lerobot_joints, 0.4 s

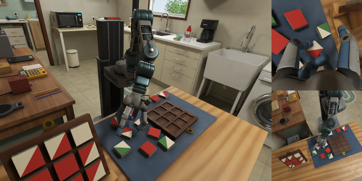R joints 8 16 20 116 19 14 115, 604 -315 41, 29 -49 -82, -86 -51 0, 38, tips 0 -29 157, 94 0 157, 0 29 157, 23 0 99. Torso joints 528. Base. Camera 970 -569 494, -68 52 -51, 58 81 6
{"j1.pos": 8.4, "j2.pos": 15.9, "j3.pos": 19.6, "j4.pos": 116.4, "j5.pos": 19.4, "j6.pos": 13.7, "j7.pos": 115.0, "grip.pos": 24, "thumb_x.pos": 0.0, "thumb_y.pos": -28.7, "thumb_z.pos": 157.2, "index_x.pos": 93.6, "index_y.pos": 0.0, "index_z.pos": 157.3, "middle_x.pos": 0.0, "middle_y.pos": 28.7, "middle_z.pos": 157.4, "ring_x.pos": 23.4, "ring_y.pos": 0.0, "ring_z.pos": 98.7, "t1.pos": 528.5, "forward.pos": 0.0, "left.pos": 0.0, "turn_left.pos": 0.0}

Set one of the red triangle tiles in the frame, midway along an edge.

{"j1.pos": 8.4, "j2.pos": 15.9, "j3.pos": 19.6, "j4.pos": 116.4, "j5.pos": 19.3, "j6.pos": 13.7, "j7.pos": 115.0, "grip.pos": 8, "thumb_x.pos": 0.0, "thumb_y.pos": -21.7, "thumb_z.pos": 157.2, "index_x.pos": 93.1, "index_y.pos": 0.0, "index_z.pos": 156.9, "middle_x.pos": 0.0, "middle_y.pos": 19.6, "middle_z.pos": 157.5, "ring_x.pos": 23.3, "ring_y.pos": 0.0, "ring_z.pos": 98.7, "t1.pos": 528.5, "forward.pos": 0.0, "left.pos": 0.0, "turn_left.pos": 0.0}
